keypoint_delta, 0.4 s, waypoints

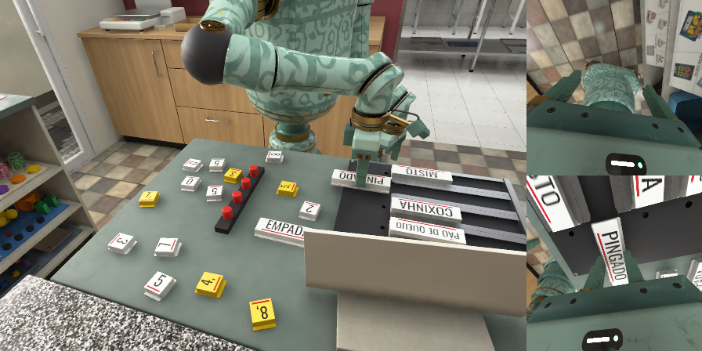R 189 412 555, 0 100 0, -33 0 -94, 33. L 352 579 832, 0 100 0, -71 0 -71, 110. Base. Camera 1312, -3 58 81, 100 6 0

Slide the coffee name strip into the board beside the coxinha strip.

R510507496497499490504499509 B500500500
